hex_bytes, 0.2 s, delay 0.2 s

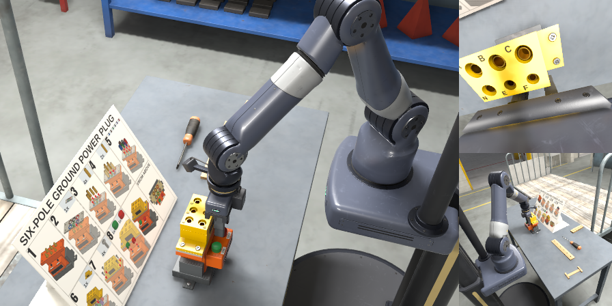R 24 958 812, 0 100 0, 27 0 96, 29. Base. Camera 1893, 3 68 74, 100 -4 0

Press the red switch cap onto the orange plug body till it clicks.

800800800800800800FFF800800800
